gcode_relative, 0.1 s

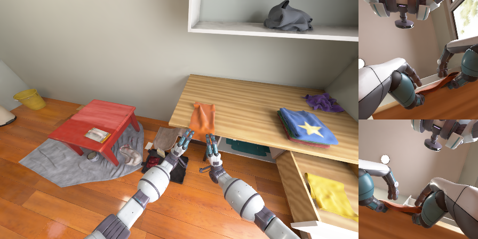R 633 -170 780, 87 15 47, -48 12 87, 24, tips 22 33 153, 29 77 155, 6 78 155. L 664 -69 779, 69 -56 45, 47 -12 -87, 25, tips 21 -32 153, 30 -77 155, 6 -78 155. Base. Head 0 46. Camera 228 0 1352, 69 0 -72, 0 -100 0

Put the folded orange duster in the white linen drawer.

T1 G91 G1 X-0.9 Y-0.4 Z-0.5 A0.0 B0.0 C0.0 S14.7
T1 M100 (thumb) 0.0 1.4 0.0
T1 M100 (index) 0.0 -1.9 0.0
T1 M100 (middle) 0.0 -1.6 0.0
T2 G91 G1 X0.0 Y0.0 Z0.0 A0.0 B0.0 C0.0 S15.9
T2 M100 (thumb) 0.0 -2.1 0.0
T2 M100 (index) 0.0 1.9 0.0
T2 M100 (middle) 0.0 1.6 0.0
